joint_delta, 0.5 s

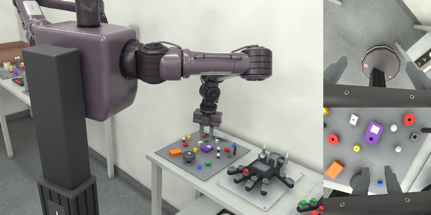R joints 94 62 -117 113 -67 -7 130, 402 -283 99, 0 0 -100, 14 -99 0, 27. L joints 147 54 -140 117 -76 27 165, 424 288 314, 0 0 -100, 39 -92 0, 110. Torso joints 799. Base. Camera -679 -684 747, 79 45 -41, 50 -87 1

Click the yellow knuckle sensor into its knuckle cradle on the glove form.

R425367509416549477562500 L500501500502501499501500 T501 B500500500
